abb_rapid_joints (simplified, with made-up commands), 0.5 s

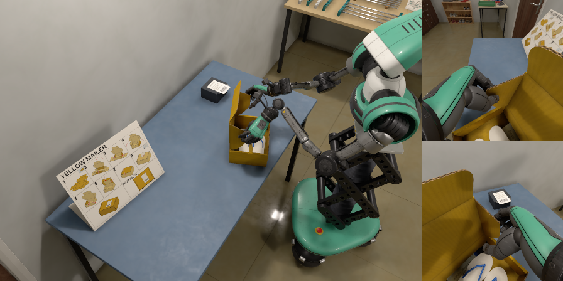R joints 35 17 -40 106 -10 -95 110, 570 -102 207, 52 29 -80, 47 -88 -1, 46, tips 15 18 124, 21 83 124, 4 76 125, -13 75 122, -27 77 109. L joints 36 8 -36 97 -24 -103 116, 581 129 206, 59 -11 -80, -18 -98 1, 0, tips 15 -39 124, 20 -51 126, 4 -52 124, -13 -51 121, -28 -49 109. Torso joints 317. Base. Camera 550 1300 1462, 10 -66 -74, -99 -15 0
T_ROB_R: MoveAbsJ [35.2,17.3,-40.0,105.7,-9.7,-94.7,109.8], v10, fine, tool0;
T_ROB_R: g_MoveTo 46.3;
T_ROB_R: Set_thumb [14.6,18.3,124.3];
T_ROB_R: Set_index [21.0,83.2,124.1];
T_ROB_R: Set_middle [3.5,76.0,125.3];
T_ROB_R: Set_ring [-12.9,75.3,121.8];
T_ROB_R: Set_little [-27.4,77.4,109.1];
T_ROB_L: MoveAbsJ [35.8,8.0,-36.3,97.0,-23.5,-102.6,115.9], v10, fine, tool0;
T_ROB_L: g_MoveTo 0.0;
T_ROB_L: Set_thumb [14.9,-38.7,123.7];
T_ROB_L: Set_index [20.5,-50.6,125.6];
T_ROB_L: Set_middle [4.1,-51.6,123.6];
T_ROB_L: Set_ring [-12.7,-51.5,121.1];
T_ROB_L: Set_little [-27.9,-48.8,109.2];
Set_torso [316.6];
Set_base [0.0,0.0,0.0];

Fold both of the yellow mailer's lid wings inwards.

T_ROB_R: MoveAbsJ [32.6,21.1,-37.1,109.6,-3.2,-88.3,102.1], v40, fine, tool0;
T_ROB_R: g_MoveTo 40.4;
T_ROB_R: Set_thumb [14.6,18.4,124.4];
T_ROB_R: Set_index [21.0,72.9,125.4];
T_ROB_R: Set_middle [3.6,75.2,125.3];
T_ROB_R: Set_ring [-12.9,76.0,121.9];
T_ROB_R: Set_little [-27.4,78.2,108.8];
T_ROB_L: MoveAbsJ [39.2,1.7,-37.7,89.1,-29.3,-109.1,122.6], v80, fine, tool0;
T_ROB_L: Set_thumb [18.9,-66.4,110.5];
T_ROB_L: Set_index [19.1,-33.2,117.3];
T_ROB_L: Set_middle [4.6,-45.6,120.5];
T_ROB_L: Set_ring [-11.7,-47.3,119.0];
Set_base [0.0,-0.1,0.0];
